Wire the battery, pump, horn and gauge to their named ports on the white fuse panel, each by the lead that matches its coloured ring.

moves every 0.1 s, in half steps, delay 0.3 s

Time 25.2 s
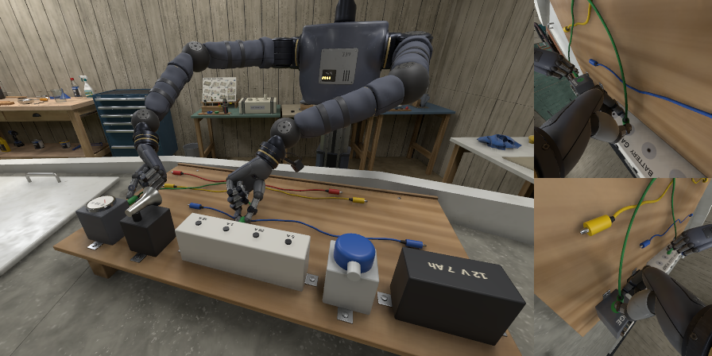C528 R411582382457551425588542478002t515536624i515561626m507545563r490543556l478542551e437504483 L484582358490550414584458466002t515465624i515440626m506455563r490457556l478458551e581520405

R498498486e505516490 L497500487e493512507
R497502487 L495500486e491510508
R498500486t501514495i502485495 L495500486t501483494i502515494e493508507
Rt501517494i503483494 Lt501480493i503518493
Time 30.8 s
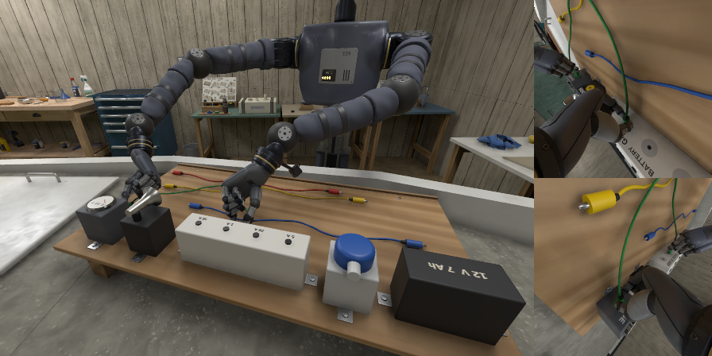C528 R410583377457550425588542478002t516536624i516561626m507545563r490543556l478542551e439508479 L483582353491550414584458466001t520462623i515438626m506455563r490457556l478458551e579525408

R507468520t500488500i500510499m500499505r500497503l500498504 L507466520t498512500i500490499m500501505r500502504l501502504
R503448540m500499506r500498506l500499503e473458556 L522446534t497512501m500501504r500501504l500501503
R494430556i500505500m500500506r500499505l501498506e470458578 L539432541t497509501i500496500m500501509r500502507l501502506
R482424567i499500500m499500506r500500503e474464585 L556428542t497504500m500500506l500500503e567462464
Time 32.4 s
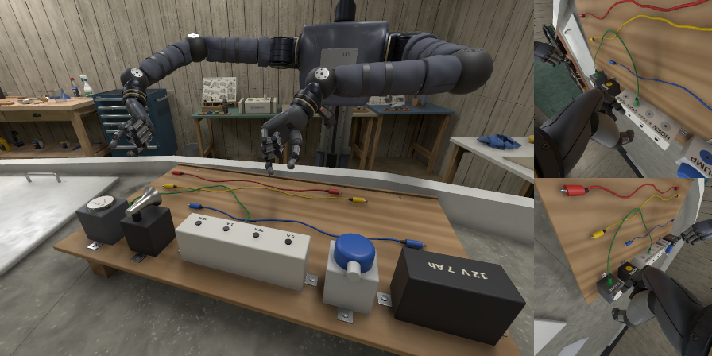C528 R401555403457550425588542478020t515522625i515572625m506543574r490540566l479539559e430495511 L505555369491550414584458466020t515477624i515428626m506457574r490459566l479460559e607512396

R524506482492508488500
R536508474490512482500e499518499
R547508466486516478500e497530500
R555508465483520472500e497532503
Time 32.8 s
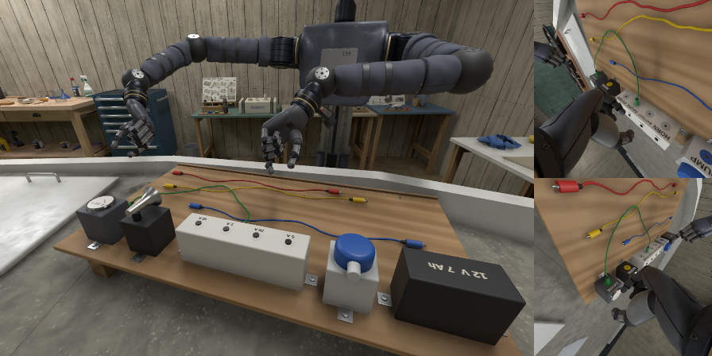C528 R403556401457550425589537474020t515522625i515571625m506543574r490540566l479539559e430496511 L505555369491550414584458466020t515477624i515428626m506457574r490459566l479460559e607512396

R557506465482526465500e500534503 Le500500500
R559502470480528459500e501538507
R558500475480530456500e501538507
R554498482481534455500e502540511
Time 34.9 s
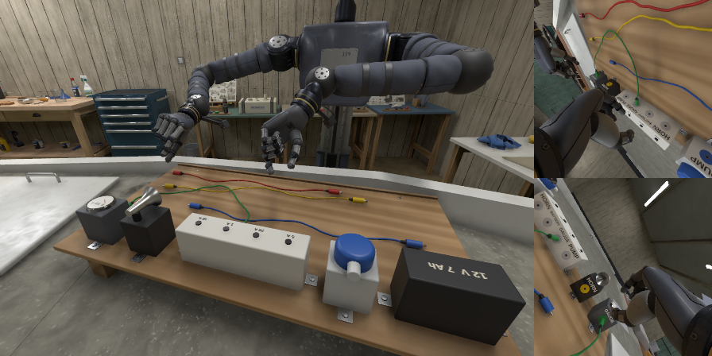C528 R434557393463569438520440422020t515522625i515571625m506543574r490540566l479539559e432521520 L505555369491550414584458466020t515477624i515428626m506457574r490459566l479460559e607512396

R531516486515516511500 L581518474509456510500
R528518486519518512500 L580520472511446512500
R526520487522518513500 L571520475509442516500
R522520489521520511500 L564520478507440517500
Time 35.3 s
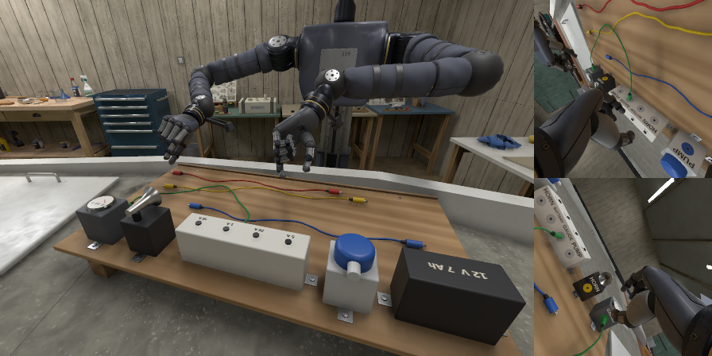C528 R438559392455570444518446418024t515519625i515574625m506543574r490540566l479539559e433522513 L517557366502553415590462479024t515480624i515425626m506457574r490459566l479460559e617515396

R520520490522520510500 L559520479505440517500e511524506
R520518490524520508500 L559520479502440517500e505520506
R522518489524520508500 L559522479502440517500e502520506
R522520489522520507500 L558522478500440518500e501524507
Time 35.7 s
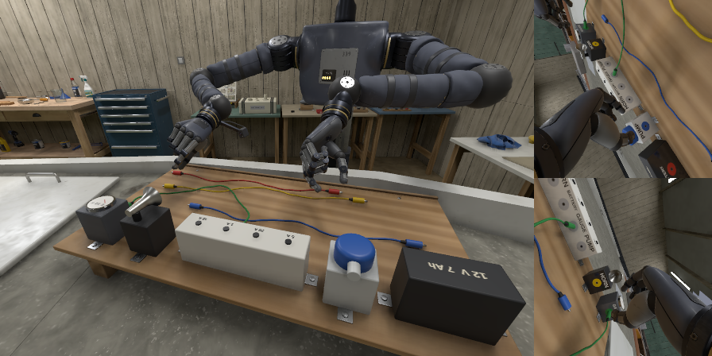C528 R443563390442573463509461408024t515519625i515574625m506543574r490540566l479539559e435525501 L534562361530561427595475518024t515480624i515425626m506457574r490459566l479460559e622522397

R519522488524522506500 L558522478497440518500
R518522487522520504500 L558524478495440515500
R518522487521520503500 L562526477493442517500
R519526488523520501500 L568530477492444515500
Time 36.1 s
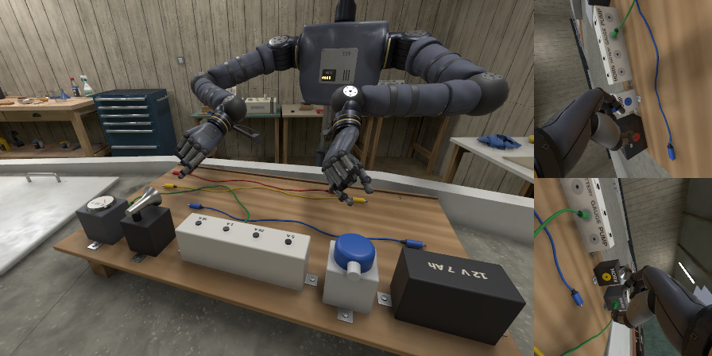C528 R446567388435574483498476403024t515519625i515574625m506543574r490540566l479539559e439527490 L546566357549566444582485555024t515480624i515425626m506457574r490459566l479460559e623525398

R522526489518516500500 L569530476492450512500
R519520491511510501500 L555524481495468507500
R510514496 L536516489497486503500
R503508500501502499500 L517506498
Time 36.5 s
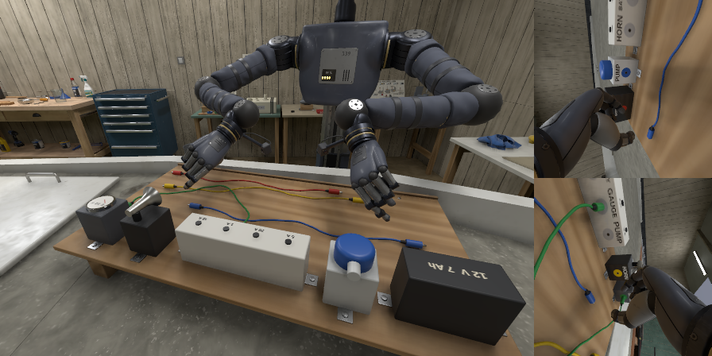C528 R451574386433573509481495402024t515519625i515574625m506543574r490540566l479539559e448530474 L563573352562572468547499588024t515480624i515425626m506457574r490459566l479460559e625533401

L504500502499498499500
R500500500500500500500
L497500500
Le500492497
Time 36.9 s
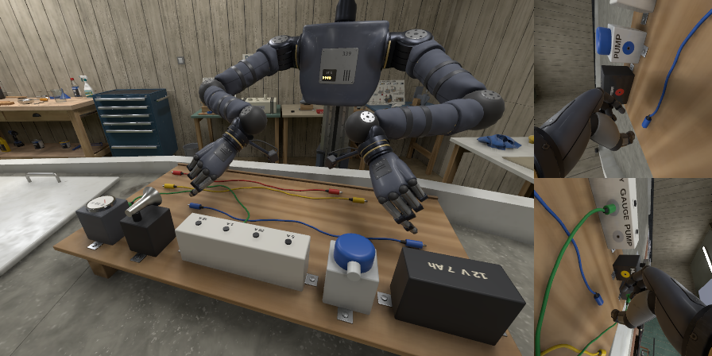C528 R453576386433573514478499403024t515519625i515574625m506543574r490540566l479539559e450531472 L570576350563573474537502593024t515480624i515425626m506457574r490459566l479460559e627534402

hold
R499512501501500507500t500507500i500496500 L503512500499500493500t500494500i500506500
R497532503506500522500 L504534499494498481500
R496550501510500529500t500506500i500496500 L503550497492498473500i500506500
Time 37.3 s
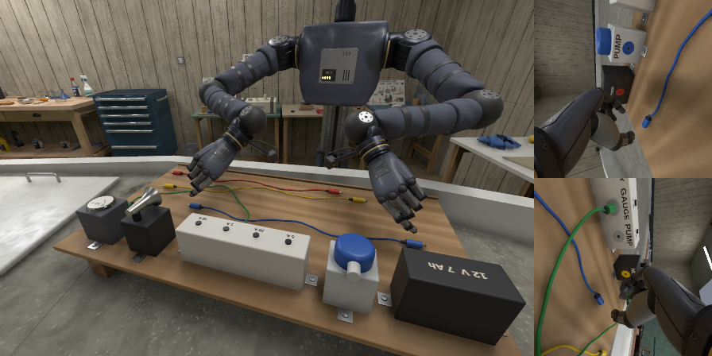C528 R453576385433573514478499403024t515519625i515574625m506543574r490540566l479539559e450531472 L570576350563573474537502593024t515480624i515425626m506457574r490459566l479460559e627533401

R494556500510500529500t500505500i500496500 L504556496490498471500t500496500i500506500
R496548501506500522500t500505500i500496500 L504548496493498477500t500496500i500506500
R499534501503498513500t500505500i500496500 L503536500495500486500i500507500
R501522501501498507500t500505500i500495500 L501522504t499496500i500507500
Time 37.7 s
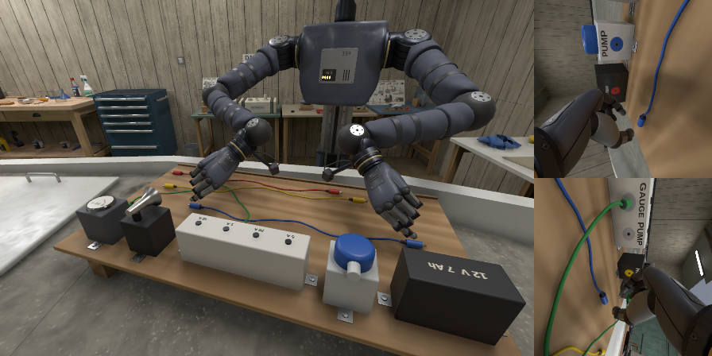C528 R452584386422561518478500403016t515526625i515571625m506543574r490540566l479539559e456536468 L571584350574561472536500593015t515475624i515431626m506457574r490459566l479460559e620537403

R501512501t500505500i500495500 L500512503t499496500i500507500
R500506500t500505500i500495500 Lt500496500i501507500
Rt499505500i500495500 Lt500495500i501507500
Rt500506500i501495500 Lt501496499i501506498r500500499
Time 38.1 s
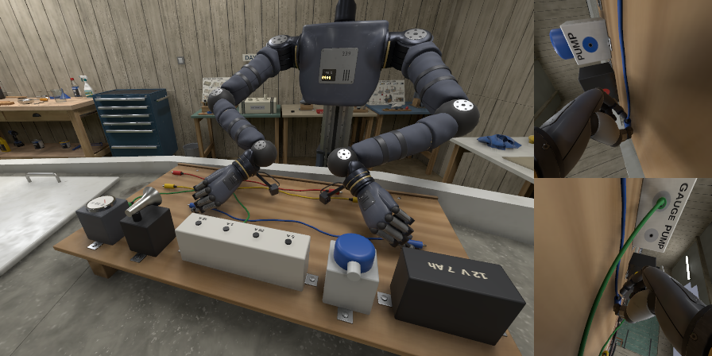C528 R451591386417553518478500402007t515532625i515565625m506543574r490540566l479539559e458539467 L572591349579553470535500594007t515470624i516440626m506457574r490459566l479460559e617540404

Rt500504499i500497499 Lt501490497i502511495m500500498r500500497l500500499
Rt501510496i501491497m500500498r500501498l500500499 L503502500t502484494i503517492m500500497l500500497
Rt502514494i502486495m500500497r500500497l501500497 Lm500500497r500500497
Rm500500497 Lt502484495i503517494m500500497r500500497l501499498
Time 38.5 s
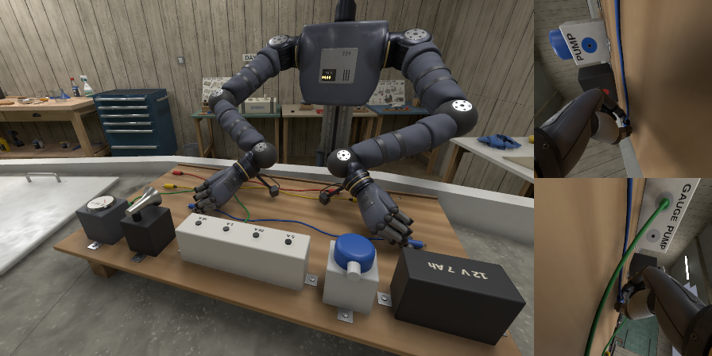C528 R451591386417553518478500402002t515536626i515562626m506543574r490540566l479539559e458539467 L572591349579553470535500594004t515469625i516443627m506457574r490459566l479460559e617540404

Rt502514495i502486495m500500497r500500497 Lm500500497r500500497l501499498
Ri503485495m500500497r500500497l500500498 Lm500500497r500500497l501499498
R503488500t502515495m500500497l500500498 L499490501m500500497r500500497l500500498
R506466500m500500497r500500497l500500498e489482496 L494468502
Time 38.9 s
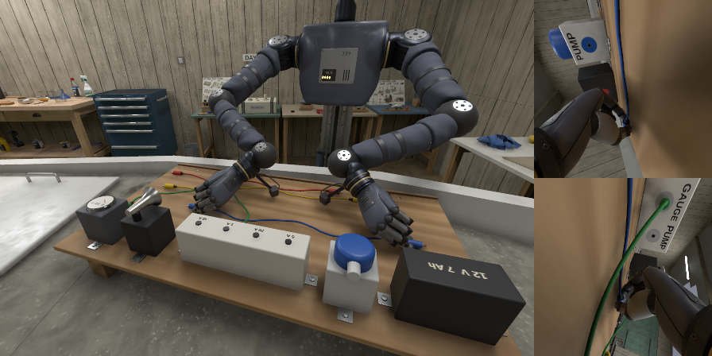C528 R451591386417553518478500402001t515537624i515561625m506544572r490540564l479539557e458539467 L572591349579553470535500594003t515468624i516443626m506456571r490459562l479460556e617540404

R513450499504488499500i502484495m500500497l500501498e479470503 L486450505503512497500t501488497i502512496m500500497r500499497l500500498e511472485
R524444497509468498500t502516495m500500497r500500497l500501498e465464518 L472442511507534496500t501493498i501508497m500500497e527460482
R531450496511454498500m500500497r500501497l500501498 L465448515512548495500t501492498l500499498
R530464498516446500500 L467466514515556492500t501491498i501509497m500499498r499499499
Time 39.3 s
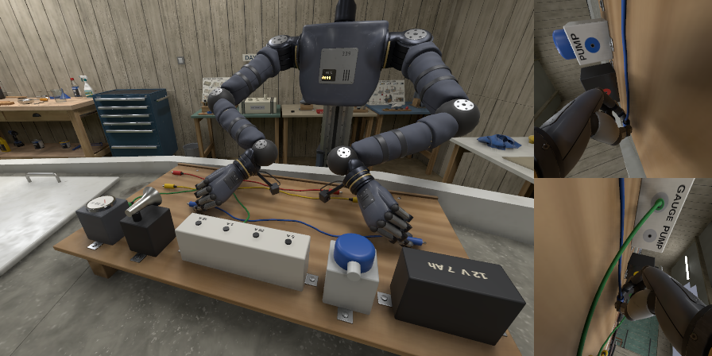C528 R452586386417553517480501402001t515537624i517561625m507544568r491540560l479540554e456535467 L571587350579553469537500593003t515468624i516444626m506456567r490459559l479460554e618537403

R527478495517442501500i502484494m500501498r499501499l500501499 L470478508513558491500
R525486492515442502500 L470486505512558489500t502489497i502510497
R522490491517444504500m500501498r499501499l500501499 L470490505511560488500t502488496i502512496r500499500e541468495
R520492490515444505500e473460524 L471492504509560486500t502486496i503514495m500500499r500499499e539464495
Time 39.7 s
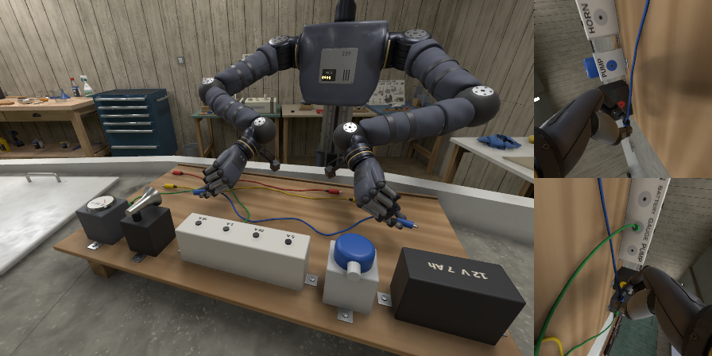C528 R458577384415553492516511402001t515537625i516561626m507544564r491541557l479541552e447528474 L563577351566553446568489572004t515469624i516443626m507456564r490458557l478459551e627530400

R519494488514442506500 L473494503508560485500t501485495i502515494e534464496
R519496488514442509500r500502499 L472496501506560486500t502484495i503517494
R519500486512442511500 L470500497504558486500
R518504481512442511500 L469502492502558485500
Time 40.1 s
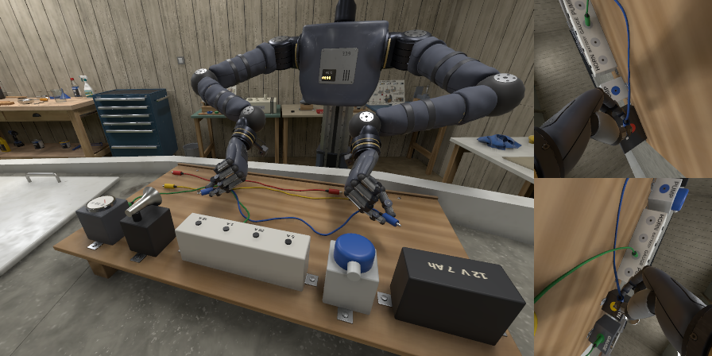C528 R463575381422552466551522417001t515536625i516561625m507545563r490541556l478542551e442522479 L556575352545552427589478539004t515468624i516443626m507455563r490457556l478458551e634524399

R517508474511444512500 L465506488502558485500i501516493
R518512463508444512500 L460512482500558484500
R512514460505456509500e523440450 L462514478498544489500e474464489
R505510463502478506500e525458456 L470512476499524496500t504484495e467478489
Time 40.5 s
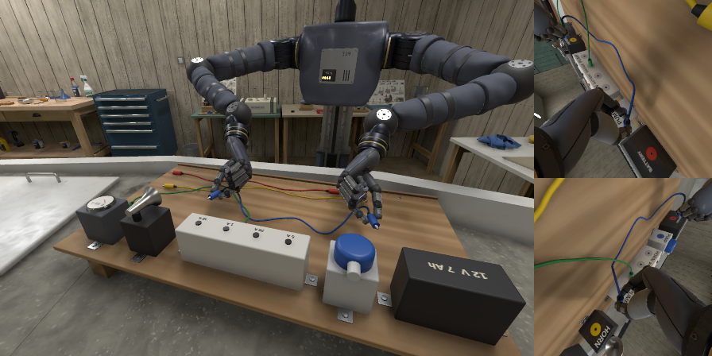C528 R469575376442551437581536454001t515536625i516561625m507545562r490543556l478542551e440511479 L547575350511551415593464490003t514468624i519444626m507455563r490457556l478458551e638515398

R503508476501492501500e519482470 L483510481t505486496i500513495
Re508496488 L493504493500502500500t505491498i499509497
R501500501 Lt504492498i499507498
Lm500500501r500500501
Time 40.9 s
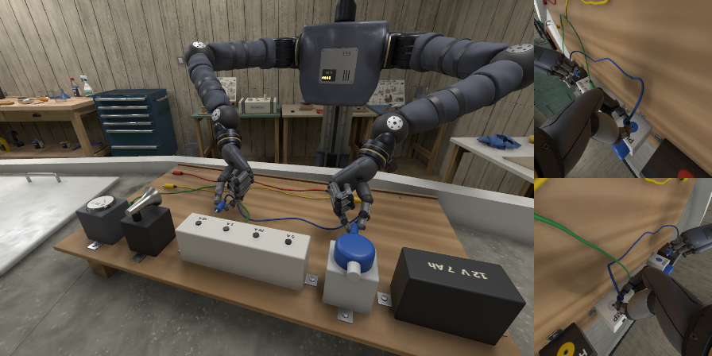C528 R471577368456550425588542477001t515536625i516560625m507545562r490543556l478542551e443503471 L540578346492550414585458467003t514468624i519444626m507455563r490457556l478458551e634511396

hold
Li501508497l500500501
R499502499t504520492i503482493m500500501 L500502500t500490497i501510496m500500501
R496510496t505527488i505475489 L496510496t501487496i502513495
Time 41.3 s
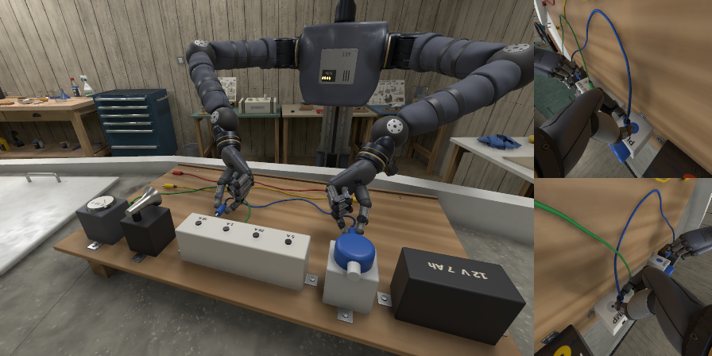C528 R472578367457550425588542478001t515536625i516560625m507545562r490543556l478542551e444502470 L539578345491550414584458466004t517468624i516443626m507455563r490457556l478458551e633511396

R494518490t505528487i505474488 L494518490t500486496m500500499r500500499l500500499
R492522485t504528487i505473487 L492522485i502514495
R491520484 L492520485
R494512484 L494512487
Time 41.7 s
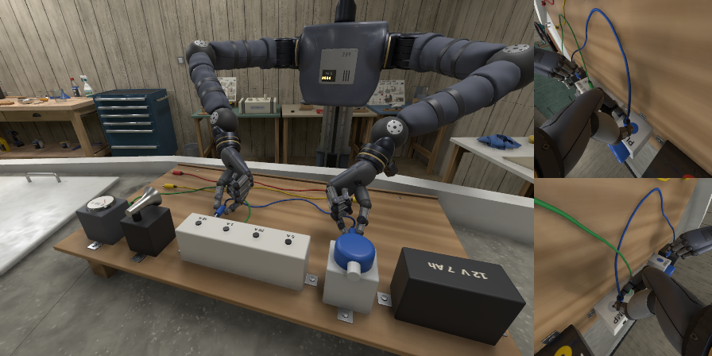C528 R471579366457551425588542478001t516537624i515560625m507545563r490543556l478542551e445503469 L538579344491550414584458466004t517468624i516443626m507455564r490457557l478458552e632511396

R494504487 L497504487
R497500487 L497500487
R497500487 L495498488
R497500487 L495498486
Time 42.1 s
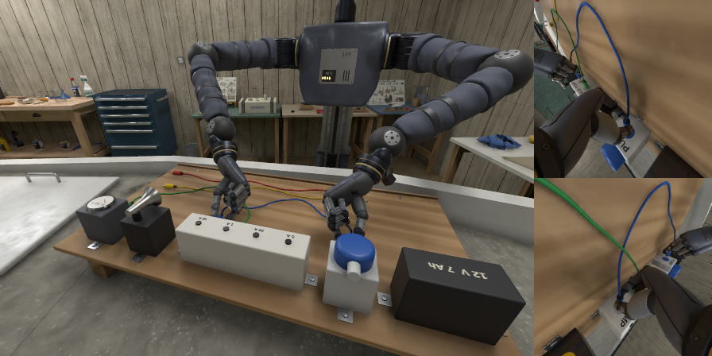C528 R469583362457551425588542478000t516537624i517561625m507545563r490543556l478542551e449503464 L537583341491550414584458466003t516468624i516443626m507455563r490457556l478458551e628513396

R497496487 L498500486
Lt500484495i503516494
R495500488 L499502490t500481493i504519492
Lt500478492i504522491
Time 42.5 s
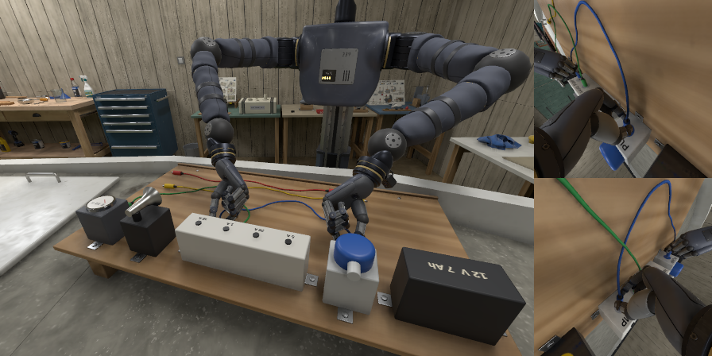C528 R469583360457551425588542478000t517538624i517561625m507545563r490543556l478542551e451500461 L536583339491550414584458466003t517468624i516443626m507455563r490457556l478458551e626513396

Lt500476491i502525488
Lt501474490i500528486
Lt503473489i504529485
hold
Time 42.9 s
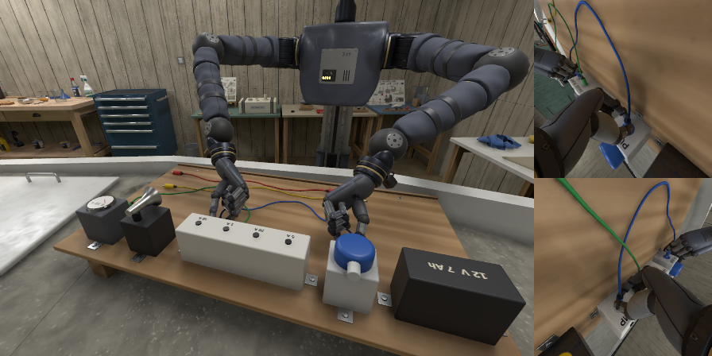C528 R469583360457551425588542478000t517538624i517561625m507545563r490543556l478542551e453498460 L536583338491550414584458467002t517467624i520443626m507455563r490457556l478458551e626512396

R496502493
R500504500
R500504503
R500498503
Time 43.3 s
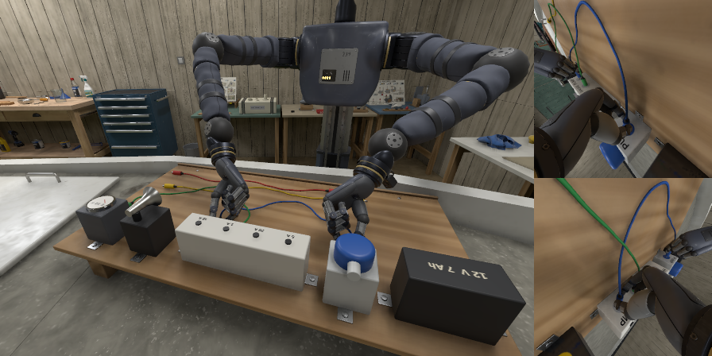C528 R469583360457551425588542479000t517538624i517561625m507545563r490543556l478542551e452499460 L536583338491550414584458466002t516467624i516444626m507455563r490457556l478458551e626512395

R500492500
R499496496
R499500493
R499502490
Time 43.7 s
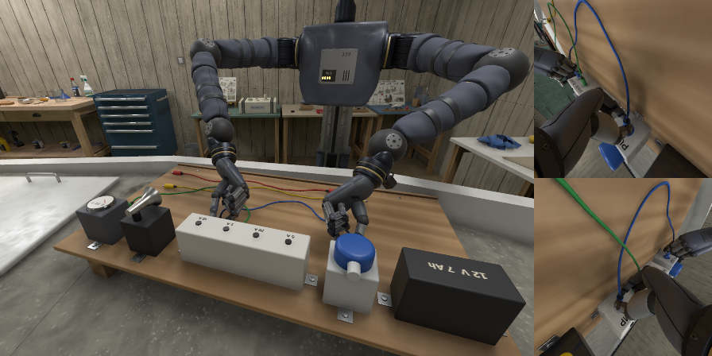C528 R469582361457551425588542478000t516538624i517561625m507545563r490543556l478542551e450501463 L536583338491550414584458466002t517467624i516444626m507455563r490457556l478458551e626513395

R496502490e506498495
R496500490
R496500490
R496500490 Lt501473488i506528486
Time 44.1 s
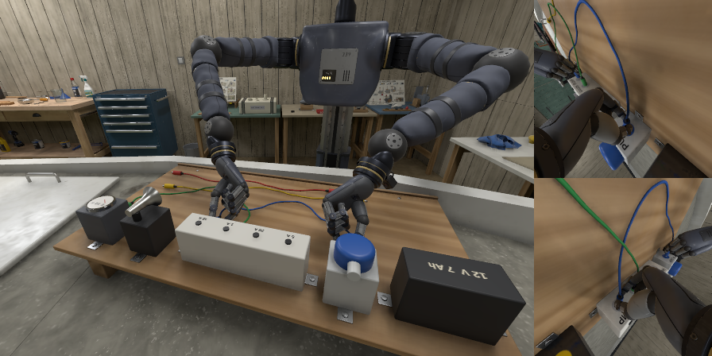C528 R469582360457550425588542478000t517538624i517561625m507545563r490543556l478542551e451499461 L536583338491550414584458466002t517467624i516444626m507455563r490457556l478458551e626513395

R498500491499500501500
hold
R496502493
hold
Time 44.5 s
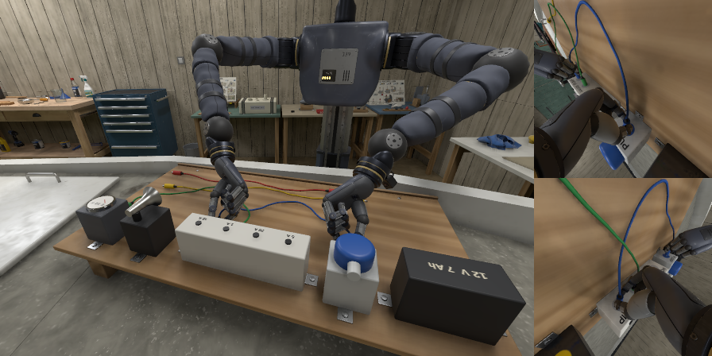C528 R469582359457551425588542478000t517538624i517561625m507545563r490543556l478542551e452499461 L536583338491550414584458466002t517467624i516444626m507455563r490457556l478458551e626512395

R496502493t503530485i505468484
R496504493t503531485e499506501 Lt500473489
R496506493i505467484e497510503
Rt502532485i506468484e499506501
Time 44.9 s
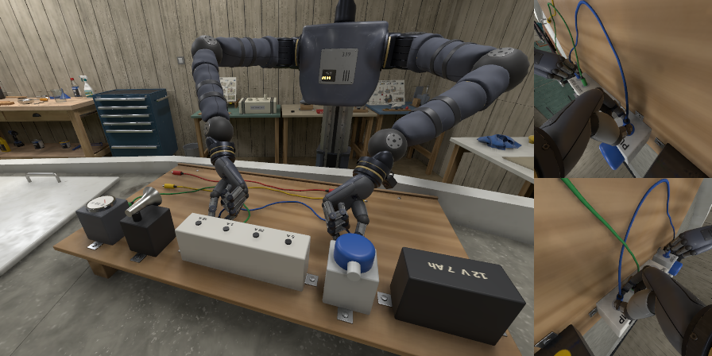C528 R469582359457550425588542478000t517538624i517561625m507545563r490543556l478542551e452500461 L536583338491550414584458466002t517467624i516444626m507455563r490457556l478458551e626512395

hold
Re500506500
hold
Re497508505
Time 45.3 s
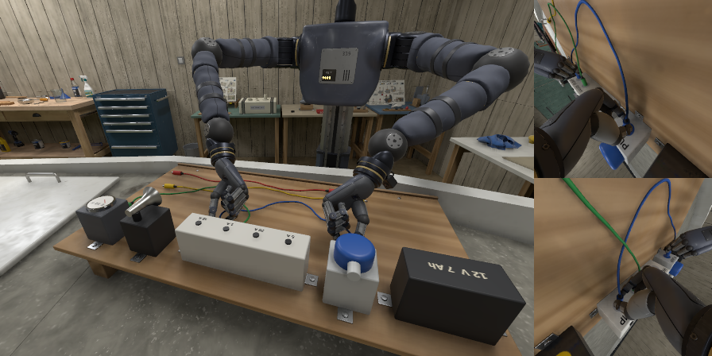C528 R469583359457550425588542478000t517538624i516561625m507545563r490543556l478542551e451501461 L536583338491550414584458466002t516467624i516444626m507455563r490457556l478458551e626512396

hold
hold
hold
hold
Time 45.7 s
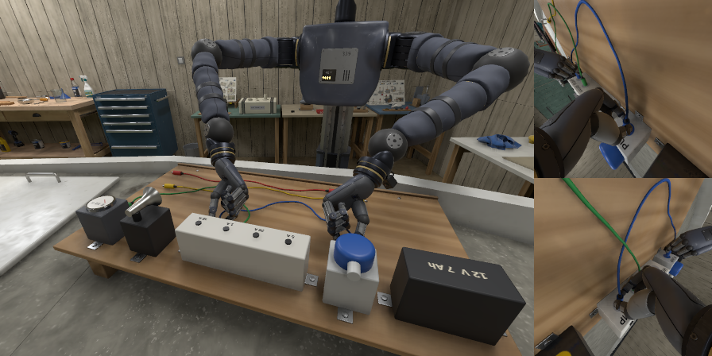C528 R469583359457550425588542478000t517538624i516561625m507545563r490543556l478542551e451502462 L536583338491550414584458466002t516467624i516444626m507455563r490457556l478458551e626512396

R491502484t501531485i506467483e505508493 L499502490t501471488i506531484
R487500474e509512489 L499504487t501469486i507533482
R486498469 L498504486t501468486
R486498467t502532484i506468484 L498506486
L497506484
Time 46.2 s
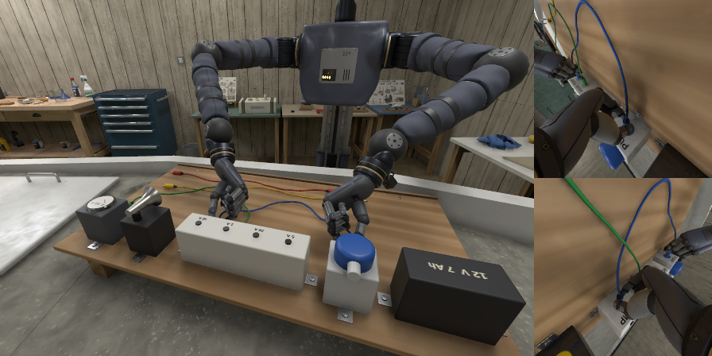C528 R468583359457551425588542478000t518538624i516561625m507545563r490543556l478542551e451504462 L536583338491550414584458466002t516467624i516444626m507455563r490457556l478458551e625512395

R492504491 L497502481
R496506496 L494500476
R499508501e496498504 L495498470
R500508503e492504509 L496498469
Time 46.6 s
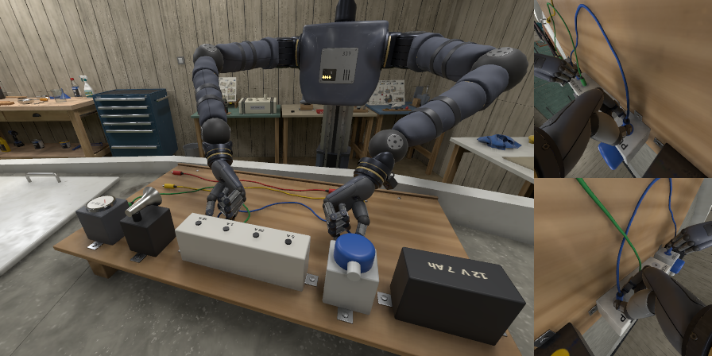C528 R467582356457550425588543478000t518538624i515561625m507545563r490543556l478542551e452506461 L536583338491550414584458466002t516467624i516444626m507455563r490457556l478458551e625512395

Re494508508 L497500473t503468486
hold
hold
R500508500
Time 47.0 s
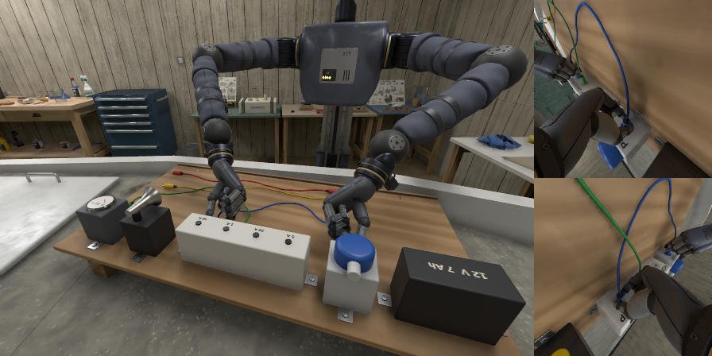C528 R467582357457549424588542478000t517538624i515561625m507545563r490543556l478542551e451505462 L536583336491551414584458466002t516467624i516444626m507455563r490457556l478458551e624511395

L497502476
hold
R500506503 L499500487
R503502503e492506509 L503500500
R502502506e492506509 L502500506
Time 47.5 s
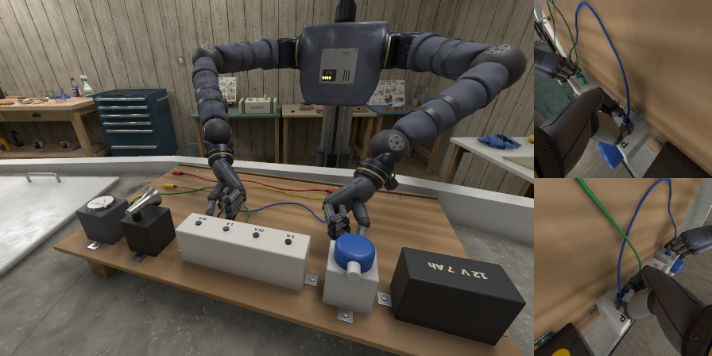C528 R467582357457549424588542477000t517538624i515561625m507545563r490543556l478542551e451506462 L536583336491551414584458466002t518467624i516444626m507455563r490457556l478458551e624511395

R504500507e494508508 L502498511
Lt502470487i506530484
R502498509 L501498510t503469486i506531483
Lt504468485i507533482
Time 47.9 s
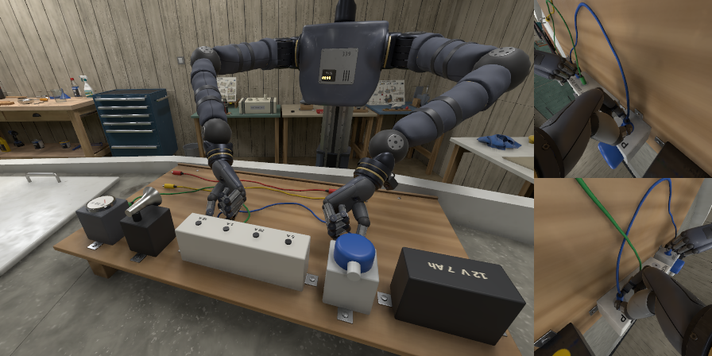C528 R467583357457550425588542478000t517538624i515561625m507545563r490543556l478542551e449507464 L536583337491550414584458466002t516467624i516444626m507455563r490457556l478458551e626512395

hold
Rt503525489i505475490 L501498510t503475490i505526488
R501500504t501509497i502491497 L501498507t501491498i502509497
R501500501t500499500i500501500 L501500504t500501500i500499500
R500500500t500498500i500502500 L500500503t500502500i500498500
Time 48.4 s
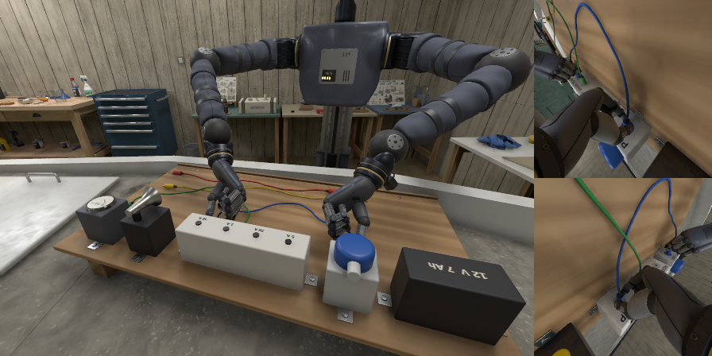C528 R467582357457550425588542478000t517538624i515561625m507545563r490543556l478542551e449507464 L536583337491550414584458467002t516467624i516444626m507455563r490457556l478458551e626512395

R500498500t500497500i500503500 L500498503t500503499i500497499
R502484511t500496500i500503500 L502484514t500503499i500497499
R503468527500502500500t499486500i500511500m500498503r500498504l500498504 L504468531500498500500t500511500i499487500m500501505r500500503l501501504
R493458552502510496500t499485500i500512500m500499503l500499503 L511456560503488503500i499485500m500501504r500501504l500501503
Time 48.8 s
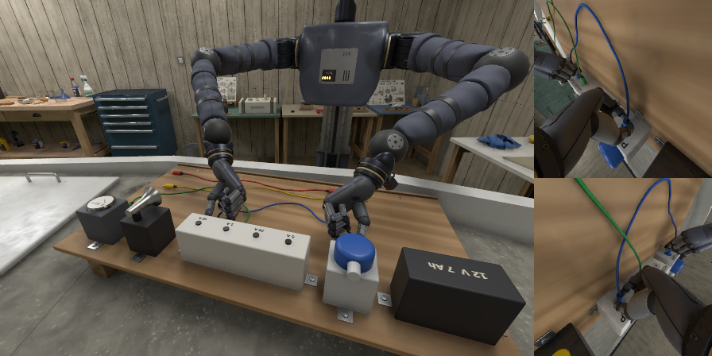C528 R467582357457550425588542478004t517535625i515564626m507545563r490543556l478542551e450508464 L536583337491550414584458466006t516470624i516442626m507455563r490457556l478458551e625512395

R480454574502520490500i500508500m500498508r500498507l501498506 L517452579507474505500t499507501m500501508r500502507l501502506e538500507
R467462575501534489500i500501500m500499507r500500504l500500503 L517462576508458509500m500500506l500500503e518512505
R458476567500546484500m499500506r500500502l500500503 L513474566509448513500m500500506r500499503l500500503e500522503
R454488557500550482500m499501503r500500502l500500502 L514488555508444515500r500500502l500500502e486530502
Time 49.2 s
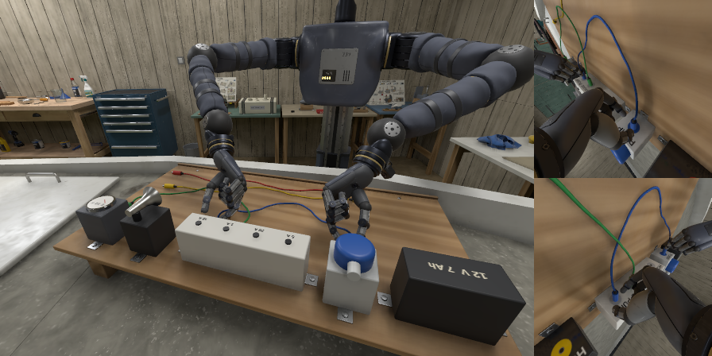C528 R466576365454552428587541474022t516522625i515575626m507544566r490541559l478541554e442504474 L538576346496552415587460471022t516480624i515429625m507456567r490458559l478460554e633511396

R455492548498552483500m500501502r500500502 L514494546508442515500r500500502e474530501
R458494546495552483500r500500502 L513496545506442516500e466528501
R458498546495552483500r500500502l501500501 L514498543503442516500r500501501l501500501e460526500
R456500547494552484500 L514500543502442517500r500501501
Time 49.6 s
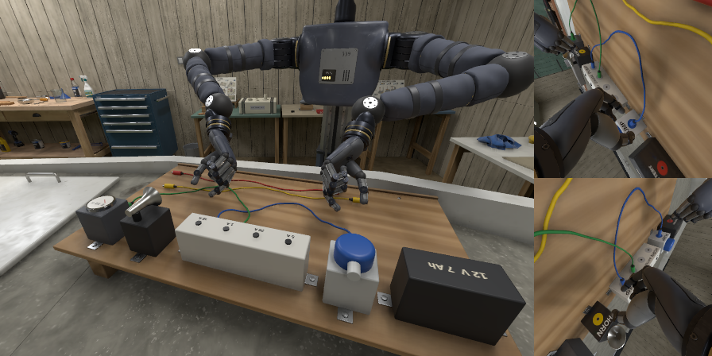C528 R458571379441557443580532449025t515519625i515574626m506543573r490541563l478540557e436508486 L542571360519557420595469500025t515481625i515426625m507457573r490459564l478460558e632515397

R456502547491552484500r500499501 L513502542500442516500
R455506545490552485500l500499501 L515504541498442515500l500501501
R452508545489552488500 L515506541495442515500
R450508547488550489500 L516508542495442515500
